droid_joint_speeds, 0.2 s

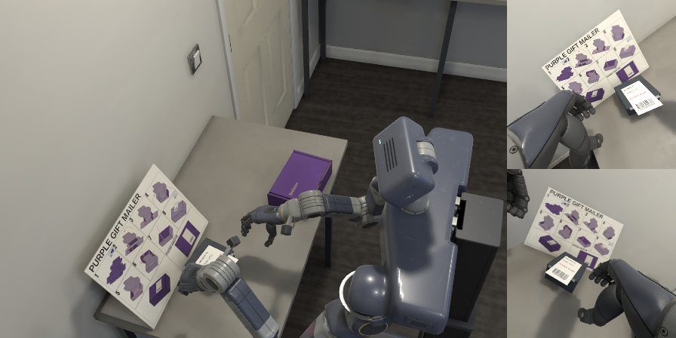R joints 21 23 -58 122 -8 -88 50, 464 -43 1018, 26 23 -94, 96 -12 24, 59, tips 15 10 124, 21 84 125, 4 84 125, -13 84 121, -28 86 109. L joints 26 47 -27 103 31 -104 14, 531 186 1077, -2 -14 -99, -99 12 0, 40, tips 15 -19 124, 21 -74 125, 4 -74 125, -13 -75 122, -27 -77 110. Torso joints 631. Base. Camera 21 813 2377, 30 -61 -74, -93 -34 -9

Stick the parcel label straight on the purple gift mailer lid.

[0.00, 0.00, 0.00, 0.00, 0.00, 0.00, 0.00, 0.38, 0.000, 0.000, 0.000, 0.000, 0.000, 0.000, 0.000, 0.000, 0.000, 0.000, 0.000, 0.000, 0.000, 0.000, 0.000, 0.00, 0.00, 0.00, 0.00, 0.00, 0.00, 0.00, 0.51, -0.001, 0.053, 0.010, -0.011, -0.063, 0.010, 0.005, 0.075, -0.045, 0.001, 0.037, -0.016, 0.005, 0.020, -0.005, 0.000, 0.000, 0.000, 0.00]
